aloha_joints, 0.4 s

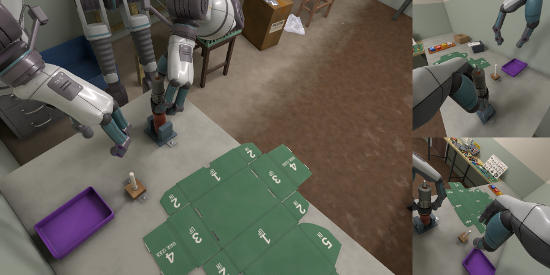R joints 44 23 0 115 49 -101 -17, 666 -241 1032, 4 4 -100, 77 64 5, 50, tips 21 23 153, 30 93 155, 6 93 154. L joints 39 20 -39 127 21 -84 55, 561 -74 952, -3 -44 -90, -99 10 -2, 34, tips 21 -28 153, 30 -83 154, 6 -81 154. Torso joints 511. Base. Camera 999 -250 1491, -44 35 -83, 49 86 11
[0.685, 0.349, -0.676, 2.223, 0.359, -1.460, 0.966, 0.28, 0.021, -0.028, 0.153, 0.030, -0.083, 0.154, 0.006, -0.081, 0.154, 0.775, 0.403, 0.002, 2.005, 0.847, -1.755, -0.298, 0.42, 0.021, 0.023, 0.153, 0.030, 0.093, 0.155, 0.006, 0.093, 0.154, 0.511, 0.000, 0.000, 0.000]

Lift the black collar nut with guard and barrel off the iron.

[0.692, 0.339, -0.674, 2.230, 0.352, -1.485, 0.981, 0.16, 0.024, -0.053, 0.147, 0.029, -0.068, 0.150, 0.006, -0.072, 0.151, 0.774, 0.403, 0.003, 2.006, 0.848, -1.754, -0.298, 0.42, 0.021, 0.023, 0.153, 0.030, 0.093, 0.155, 0.006, 0.093, 0.154, 0.511, 0.000, 0.000, 0.000]
